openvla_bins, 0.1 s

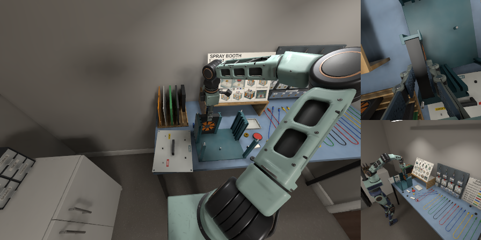R 164 -26 753, 10 64 76, 7 75 -65, 25. Base. Head -5 49. Camera 728, 0 -66 -75

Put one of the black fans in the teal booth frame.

128 128 128 128 128 128 63 128 128 128 128 128
